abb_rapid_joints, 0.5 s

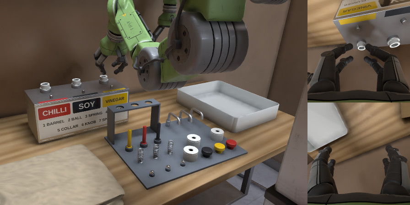R joints 3 69 11 11 144 112 73, 718 -233 257, 0 0 -100, 39 92 0, 126, tips 18 -74 147, 18 74 147, -18 74 147, -18 -74 147. L joints -10 -5 53 67 31 -100 -60, 635 95 218, 52 -10 -85, 20 98 1, 29, tips 19 23 146, 18 -22 146, -18 -22 147, -18 22 147. Torso joints 823. Base. Camera -247 537 501, 74 -55 -39, -57 -82 6
T_ROB_R: MoveAbsJ [3.3,69.4,11.1,11.3,143.6,112.1,72.9], vmax, fine, tool0;
T_ROB_R: g_MoveTo 126.1;
T_ROB_R: Set_thumb [18.4,-73.8,146.7];
T_ROB_R: Set_index [18.4,73.7,146.7];
T_ROB_R: Set_middle [-18.4,73.7,146.7];
T_ROB_R: Set_ring [-18.4,-73.7,146.7];
T_ROB_L: MoveAbsJ [-10.5,-5.0,53.4,66.5,30.8,-99.7,-60.4], vmax, fine, tool0;
T_ROB_L: g_MoveTo 28.7;
T_ROB_L: Set_thumb [18.7,22.7,146.1];
T_ROB_L: Set_index [18.4,-22.0,146.5];
T_ROB_L: Set_middle [-18.4,-22.0,146.5];
T_ROB_L: Set_ring [-18.4,22.0,146.5];
Set_torso [822.9];
Set_base [0.0,0.0,0.0];

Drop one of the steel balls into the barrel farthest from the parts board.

T_ROB_R: MoveAbsJ [3.2,69.5,11.1,11.3,143.6,112.1,72.9], vmax, fine, tool0;
T_ROB_L: MoveAbsJ [-12.7,-28.2,60.0,84.1,36.9,-108.6,-59.4], vmax, fine, tool0;
T_ROB_L: g_MoveTo 25.4;
T_ROB_L: Set_thumb [18.7,21.3,147.0];
T_ROB_L: Set_index [18.4,-20.5,147.1];
T_ROB_L: Set_middle [-18.4,-21.3,147.1];
T_ROB_L: Set_ring [-18.4,21.4,147.1];
Set_torso [821.4];
Set_base [0.1,0.0,0.0];
